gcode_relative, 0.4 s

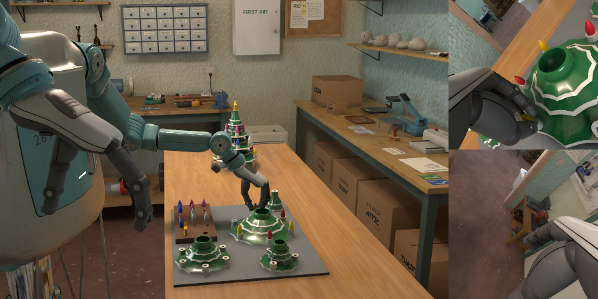R 429 -371 413, 0 0 -100, 100 0 0, 96, tips 15 -12 123, 21 106 124, 4 106 125. L 409 519 50, 0 0 -100, -99 -10 0, 4, tips 15 -37 124, 24 -55 125, 6 -57 125. Base. Camera 707 -797 619, -28 92 -28, 96 28 -2

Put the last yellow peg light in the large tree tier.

T2 G91 G1 X0.1 Y0.8 Z-4.8 A0.0 B0.0 C0.0 S0.0
